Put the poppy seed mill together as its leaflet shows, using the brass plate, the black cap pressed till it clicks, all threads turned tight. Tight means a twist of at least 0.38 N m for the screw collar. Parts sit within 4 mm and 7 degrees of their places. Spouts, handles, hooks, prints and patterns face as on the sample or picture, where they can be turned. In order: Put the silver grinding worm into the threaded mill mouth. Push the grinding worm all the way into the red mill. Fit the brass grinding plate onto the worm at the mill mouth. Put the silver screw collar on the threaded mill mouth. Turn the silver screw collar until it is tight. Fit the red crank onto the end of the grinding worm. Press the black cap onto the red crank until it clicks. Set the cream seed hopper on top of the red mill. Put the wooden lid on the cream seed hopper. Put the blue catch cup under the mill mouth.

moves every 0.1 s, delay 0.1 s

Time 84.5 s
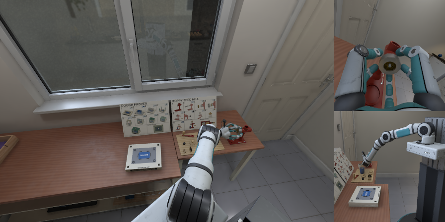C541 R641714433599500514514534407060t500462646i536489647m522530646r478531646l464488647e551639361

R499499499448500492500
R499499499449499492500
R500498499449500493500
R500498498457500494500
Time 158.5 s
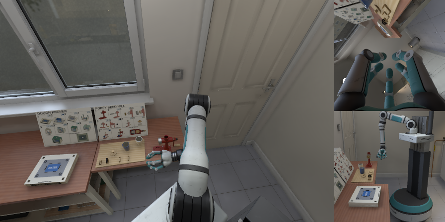C541 R470709367403524496500481402038t500472646i525492646m516521646r484522646l474492647e529591365

R484509531480525486500t500489500i512496500m507510500r493510500l488496500
R481510537477530486500t500489500i512496500m507510500r493510500l488496500
R480509541476534487500t500492500
R481508543477536489500
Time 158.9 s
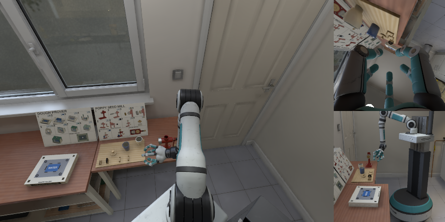C541 R463713383413545521458456421065t500459647i539487646m524533646r476533646l461487647e515582363

R483505543479536492500
R486502542481536496500
R489499536485533499500
R492498530489528501500
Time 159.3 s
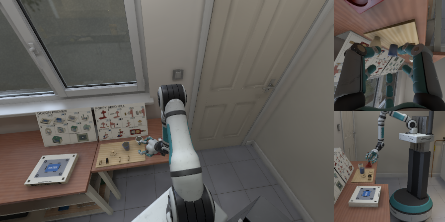C541 R458716400433562542425444463072t500456647i542486646m526536646r474536646l458486647e503577359

R495498521492520502500
R497497514495513502500
R499497508498507501500
hold
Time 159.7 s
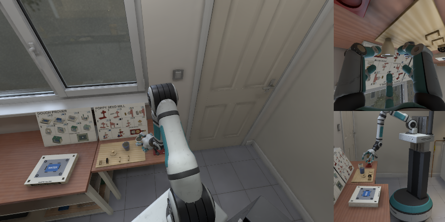C541 R455716410447567553420440497072t500456647i542486646m526536646r474536646l458486647e495575356

hold
hold
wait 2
R501500499
R502500500
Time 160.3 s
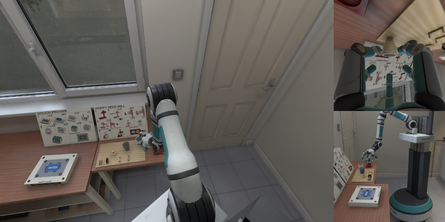C541 R455716411448567553420440498072t500456647i542486646m526536646r474536646l458486647e495575356

hold
hold
hold
R496505503
R490511508
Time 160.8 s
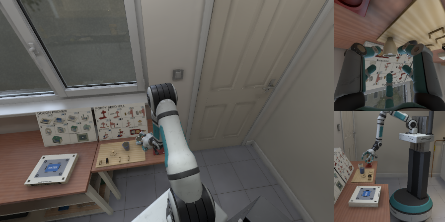C541 R456716411448567553420440498072t500456647i542486646m526536646r474536646l458486647e495575356

R485517514
R483520517
R485520515500501499500
R488516512
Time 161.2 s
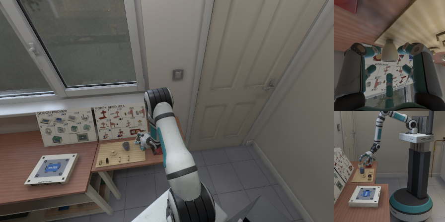C541 R449724417448567553420440498072t500456647i542486646m526536646r474536646l458486647e490585359

R492511509
R495507506
R497503503
hold
